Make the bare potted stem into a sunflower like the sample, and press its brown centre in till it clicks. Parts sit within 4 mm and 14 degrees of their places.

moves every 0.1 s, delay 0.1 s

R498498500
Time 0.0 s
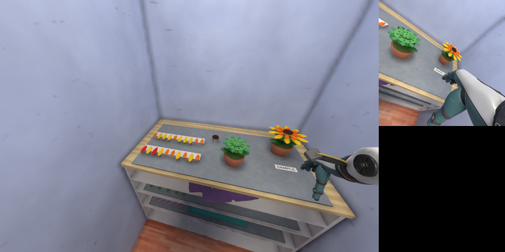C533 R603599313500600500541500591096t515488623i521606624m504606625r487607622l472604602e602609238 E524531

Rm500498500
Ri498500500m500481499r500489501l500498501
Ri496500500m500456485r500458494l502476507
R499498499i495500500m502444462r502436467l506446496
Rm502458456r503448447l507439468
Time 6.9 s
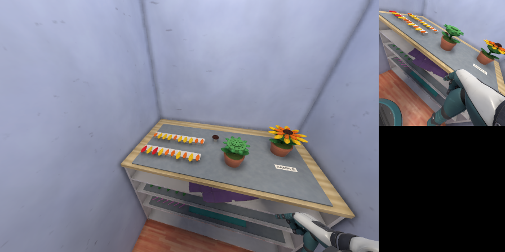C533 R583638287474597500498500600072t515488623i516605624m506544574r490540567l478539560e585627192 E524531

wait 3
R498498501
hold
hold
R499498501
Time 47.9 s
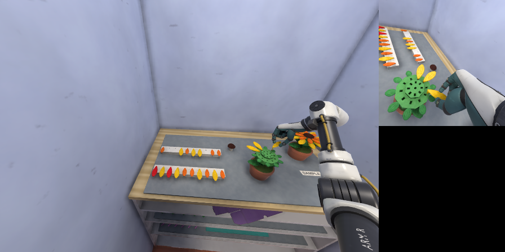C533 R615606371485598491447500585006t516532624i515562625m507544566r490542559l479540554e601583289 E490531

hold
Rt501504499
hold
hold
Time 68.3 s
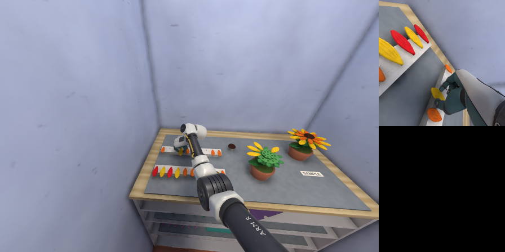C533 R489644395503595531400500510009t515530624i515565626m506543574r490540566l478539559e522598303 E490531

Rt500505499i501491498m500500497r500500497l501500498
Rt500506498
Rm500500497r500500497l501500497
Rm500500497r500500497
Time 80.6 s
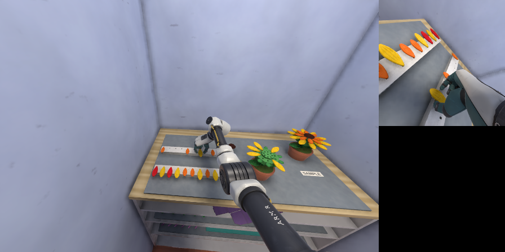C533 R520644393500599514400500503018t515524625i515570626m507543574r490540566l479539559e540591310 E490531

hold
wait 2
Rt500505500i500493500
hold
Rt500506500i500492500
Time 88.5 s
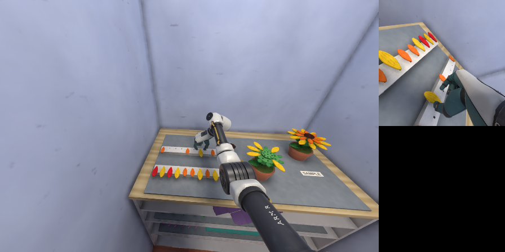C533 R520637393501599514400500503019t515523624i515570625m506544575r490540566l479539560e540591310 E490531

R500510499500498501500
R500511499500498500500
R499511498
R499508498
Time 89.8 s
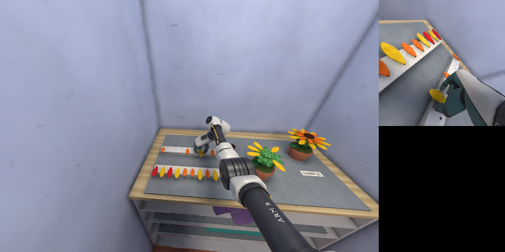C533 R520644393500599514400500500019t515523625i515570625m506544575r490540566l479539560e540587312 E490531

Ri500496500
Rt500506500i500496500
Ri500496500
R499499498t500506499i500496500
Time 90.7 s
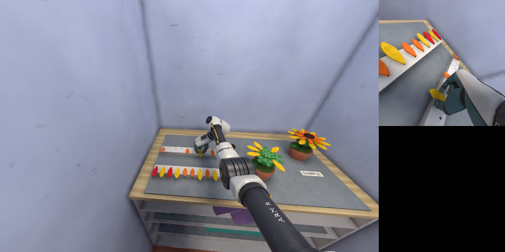C533 R520644393500599514400500500009t515529625i515563625m506544574r490540565l478539559e540587312 E490531

Rm500500497r500500497l501501498
R499496498m500500497l500500498
R499493498
R499488498t500506499i500495499m500500497r499501498l500501498
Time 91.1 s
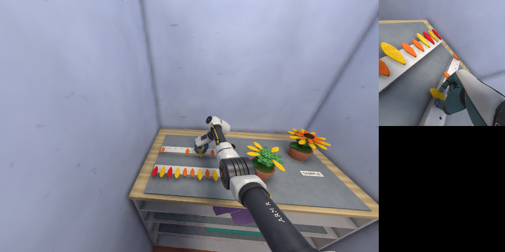C533 R520644393500599514400500500008t515531624i516563625m507544569r491540561l479540555e540587312 E490531

R499484498
R500481497
R500481497
R501481499500501500500
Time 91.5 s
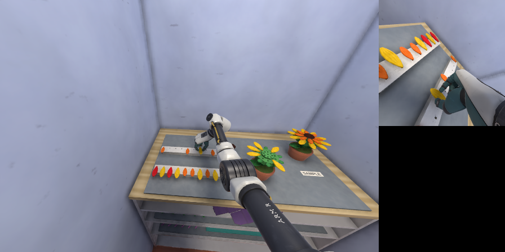C533 R520639393500599514400500500007t515531625i515563625m507544567r490541560l479541554e540588311 E490531

R503479501500504501500
R510477504500510501500
R518476507499517502500
R525475510499525502500
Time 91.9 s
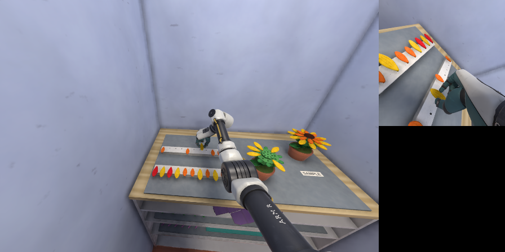C533 R523631395500599514400499508007t515532624i515563625m507544567r490541560l479541554e542590311 E490531

R530474511499531503500
R534475510499536503500
R537474510499539503500
R538476508500541503500
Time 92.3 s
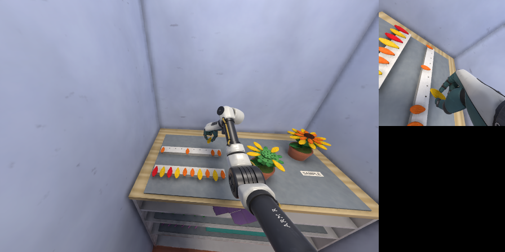C533 R533623399501599512410496543006t515532624i515563625m507544567r490541560l479541554e548594309 E490531

R539477506500543502500
R537479504500543502500
R537479502500543502500
R536482500500542502500
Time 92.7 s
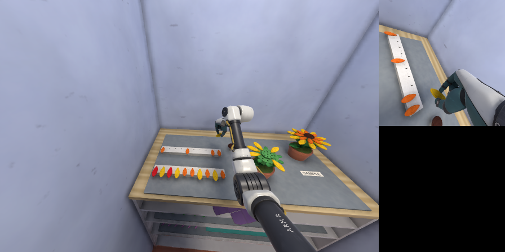C533 R550614402504599509454493589006t515532624i515562625m507544567r490541560l479541554e552599306 E490531

R536483498500542502500
R536484496500543501500
R536485494500543501500
R534487492500542501500
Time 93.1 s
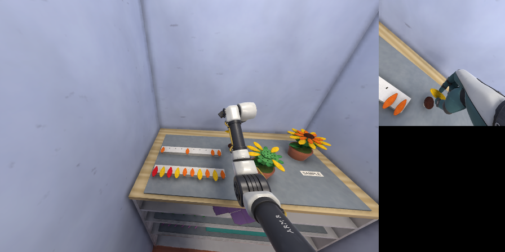C533 R565608401506600507510493599006t515532624i515562625m507544567r490541560l479541554e552600305 E490531

R535487490500543501500
R534489488500543501500
R534490486500543501500i501494499r500501499
R533491484500542501500
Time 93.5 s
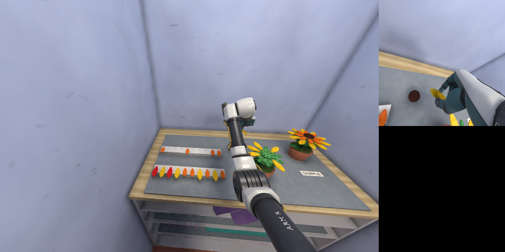C533 R579603398506600504562493578006t515532624i515562625m507544567r490541560l479541554e551597307 E490531

R532492482499542501500
R532494480499543502500
R531495478500542502500
R529497477500539502500
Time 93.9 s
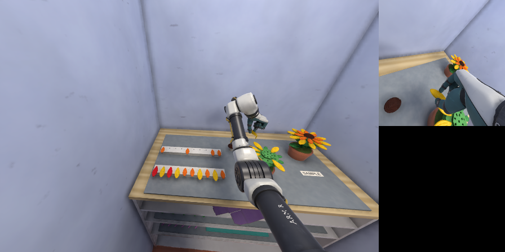C533 R592601391505600500595495532006t515532625i516562625m507544567r490542559l479541554e552589311 E490531

R527498476500536502500
R523500478501532502500
R519501479501528502500
R515503481500523501500
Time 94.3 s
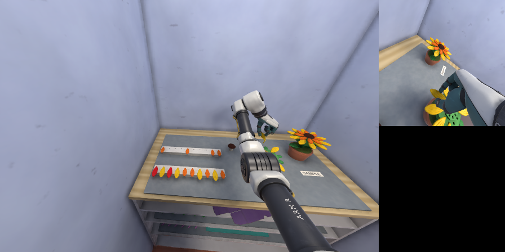C533 R602602383502600500599498485006t515532625i516562625m507544567r490542559l479541554e556582313 E490531

R511505483500518501500
R507508487500513501500
R504508492
R500506496
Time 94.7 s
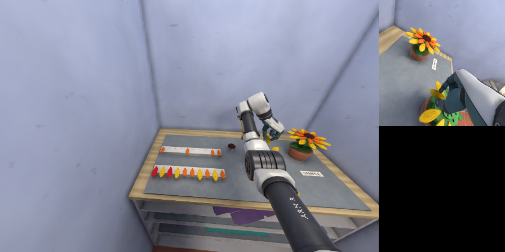C533 R607605377500600500593500463006t515532625i516562625m507544567r490542559l479541554e559580313 E490531

hold
hold
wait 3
R500499499
R500501499
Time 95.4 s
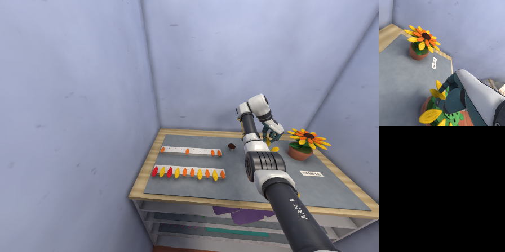C533 R607606377500600500593500463006t515532625i516562625m507544567r490542559l479541554e560581313 E490531

R501503498
R500504498501499500500
R500505498
R499505498
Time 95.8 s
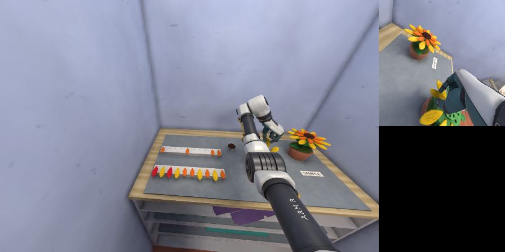C533 R607608377500600500593500463006t515532625i516562625m507544567r490542559l479541554e560581312 E490531

R499504498
R499504499
R499504499
R499504498
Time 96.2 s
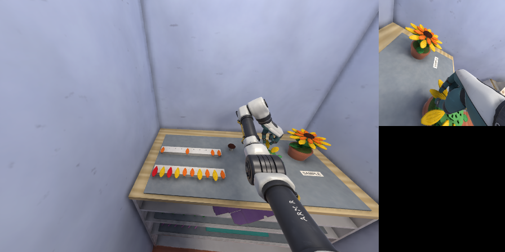C533 R607610377500600500593500463006t515532625i516562625m507544567r490542559l479541554e560583312 E490531

R499504498t500504499i500496499
R499504498m500500501r500500501
R499504498l500499501
R499504498
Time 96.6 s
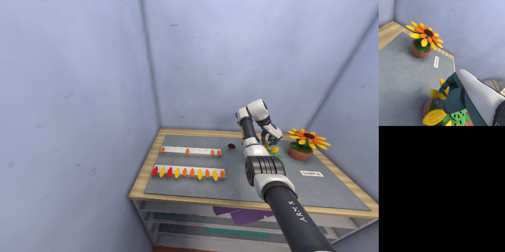C533 R607612377500600500593500463006t515532625i515562625m507544567r490542559l479541554e560584312 E490531

R499502498
R499500498
hold
hold
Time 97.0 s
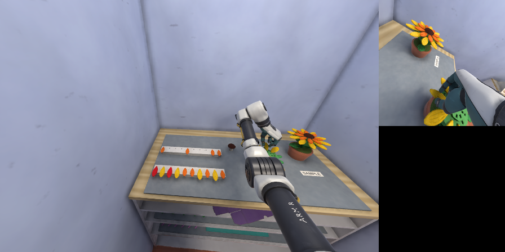C533 R607614377500600500593500463006t515532625i515562625m507544567r490542560l478540555e560585311 E490531

hold
R499498498t500502499i500498499
Rt500501500i500499500
Rt500498500i500502500
Rt500496500i500504500
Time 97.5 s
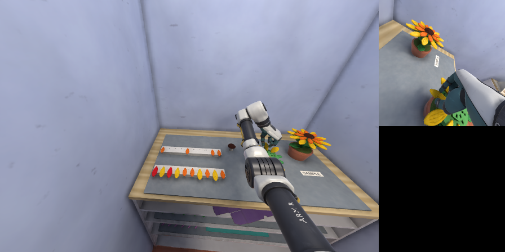C533 R607614377500600500593500463007t515531625i515563625m507544567r490542560l478540555e560585311 E490531

Rt500492500i500508500m500500502r500500502l500500501
Rm500499503l500500502
Rt500496500i500504500m500500505r500500503l500500503
Rm500499503
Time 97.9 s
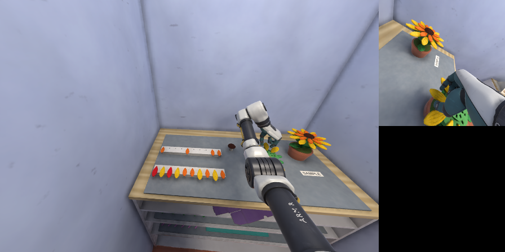C533 R607614377500600500593500463017t515524625i515569626m507544569r490542561l478540555e560586311 E490531

R499496498m500500502r500500502
R499492498m499500502r500500502l501500501
R499487499l501500501
R499482500r500499501
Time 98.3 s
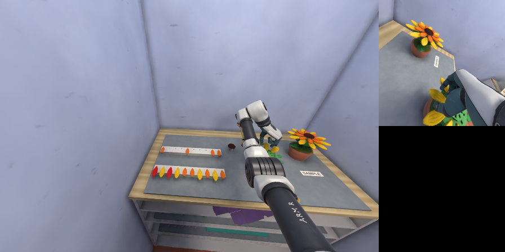C533 R607613377500600500593500463018t515523625i515570625m506543573r490541564l478540558e560585311 E490531

R499484499r500499501l500499501
R499492498
R499499497r500499501
hold
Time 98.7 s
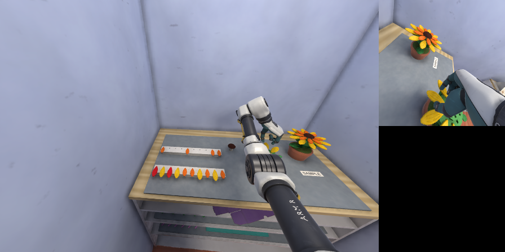C533 R607609377500600500593500463018t515523625i516570625m506543574r490541565l478539559e560583312 E490531

hold
hold
R499497498
R499492498e500491500
R499483498e500480500
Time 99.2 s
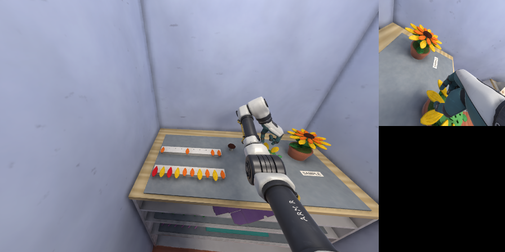C533 R607609377500600500593500463018t515523625i516570625m506543574r490540566l478539559e560583312 E490531

R499474499e499470499
R498472498e499467500
R498475498e499469499
R499481498e500473499
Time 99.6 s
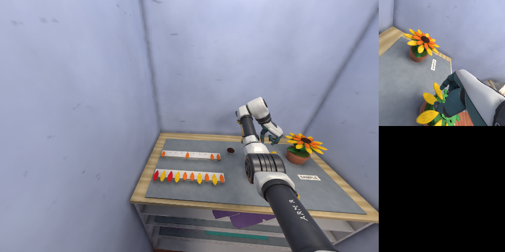C532 R607608379500600500593500463018t515523625i516570625m506543574r490540566l478539559e559583314 E490531

hold
hold
hold
hold
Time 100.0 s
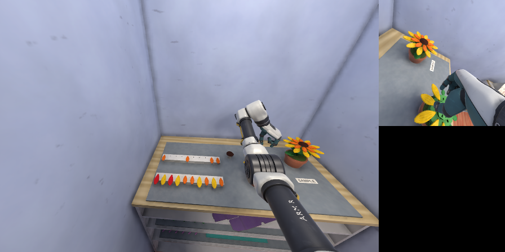C532 R607611380500600500593500463018t515523625i516570625m506543574r490540566l478539559e559581314 E490531

hold
hold
B497501502
B486505511
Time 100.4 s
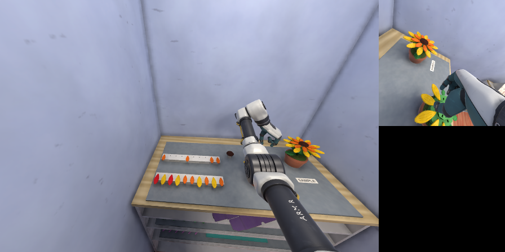C532 R607610380500600500593500463018t515523625i516570625m506543574r490540566l478539559e559581314 E490531

B470509522
R497495494 B456513532
B450515536
B454514533
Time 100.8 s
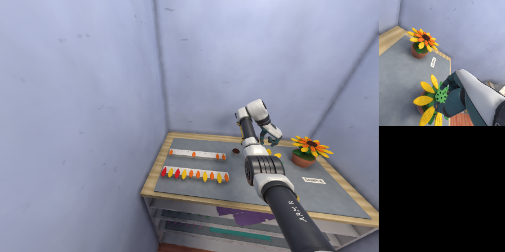C533 R606611378500600500593500463018t515523625i516570625m506543574r490540566l478539559e559583310 E490531

B465511525
B482505513
hold
hold
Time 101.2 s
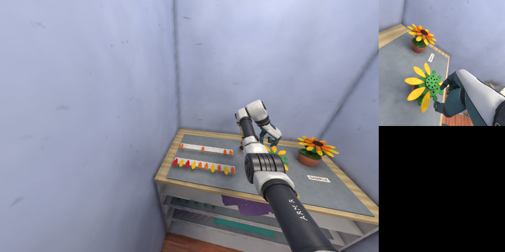C531 R607609382500600501593500463018t515523625i516570625m506543574r490540566l478539559e560581318 E490531

hold
hold
hold
hold
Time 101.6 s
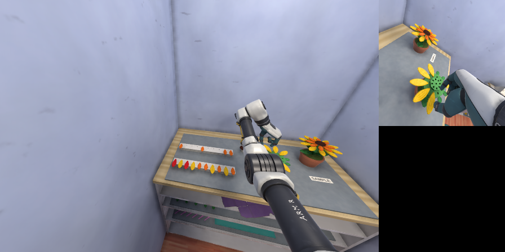C532 R606611380500600500593500463018t515523625i516570625m506543574r490540566l478539559e559581313 E490531

hold
hold
hold
hold
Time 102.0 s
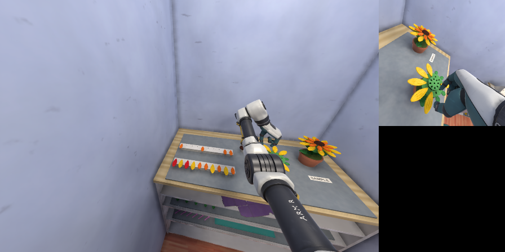C532 R607610380500600500593500463018t515523625i516570625m506543574r490540566l478539559e559581314 E490531

R496498499501499499500
R491499500501498499500
R484503502502497499500
R477509503502496498500
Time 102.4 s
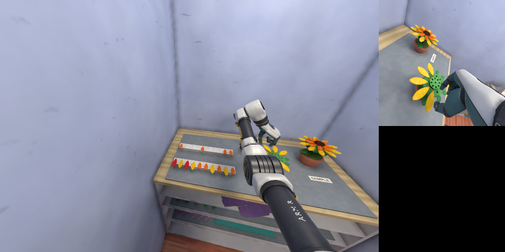C532 R605610381501600501593500465018t515523625i516570625m506543574r490540566l478539559e558582314 E490531

R470516503503495497500
R462521502504494497500
R455527499504494498500
R450532496503494499500
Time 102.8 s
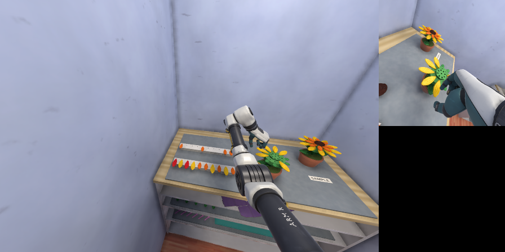C532 R593618382504600506596498472018t515523625i516570625m506543574r490540566l478539559e553591311 E490531

R447536492503494499500
R448537490503495500500
R452536488502496500500
R459533488501497501500
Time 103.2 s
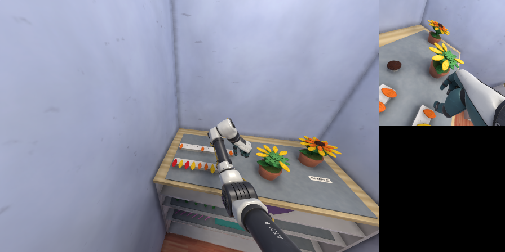C532 R573632380504599510598498479018t515523625i516570625m506543574r490540566l478539559e542605304 E490531

R466529488
R473526489500499501500
R480522491
R487519493500500501500
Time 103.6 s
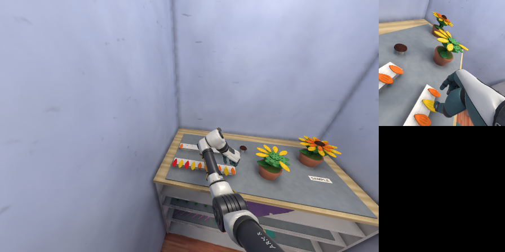C532 R562643377503599510598499481018t515523625i516570625m506543574r490540566l478539559e534613298 E490531

R493514496
R497509498
R499503499
hold
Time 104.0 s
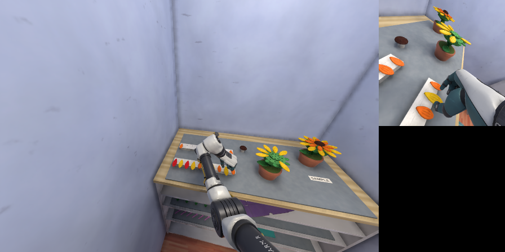C532 R558650375502599510598500481018t515523625i516570625m506543574r490540566l478539559e532615295 E490531

hold
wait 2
R499502498t500504499i500497499
R498506498500501500500t500507499i500494499m500500498r500500498l501501498
R498511498t500503500i500498500m500501500r500501500l501500500
